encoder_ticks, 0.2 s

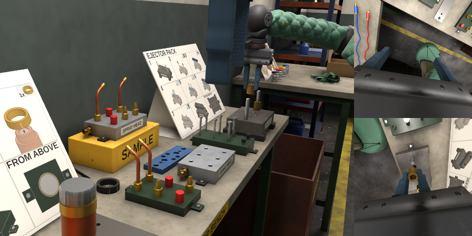R joints 139 72 -118 128 -68 97 -27, 542 -374 171, 0 -1 -100, 98 -18 0, 22. L joints 148 73 -109 115 -58 116 -133, 515 452 351, 0 0 -100, 0 -100 0, 110. Torso joints 504. Camera 465 835 403, 25 -93 -28, -96 -27 4
3626,2873,709,3502,1275,3151,1744,22,3730,2881,810,3358,1383,3364,529,110,504

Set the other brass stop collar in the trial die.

3613,2853,713,3503,1276,3134,1759,0,3730,2881,810,3358,1383,3364,529,110,504
